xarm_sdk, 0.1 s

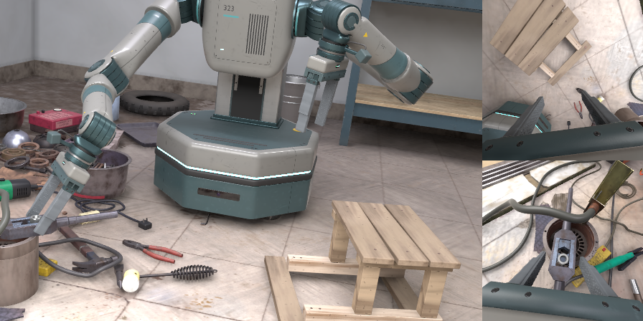R 839 -314 175, 36 -40 -84, -76 -65 -1, 82. L 609 278 455, -5 -13 -99, 93 -37 0, 92. Camera 2008 355 780, -94 -16 -30, -20 97 11
right.set_servo_cartesian([838.8, -313.7, 175.2, -179.3, -32.5, -49.5])
right.set_gripper_position(548)
left.set_servo_cartesian([609.0, 278.3, 454.6, -179.9, 8.0, 68.1])
left.set_gripper_position(608)

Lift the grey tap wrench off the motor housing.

right.set_servo_cartesian([840.3, -315.5, 171.3, -179.2, -32.6, -49.5])
left.set_servo_cartesian([609.1, 278.3, 454.3, -179.9, 8.0, 68.1])
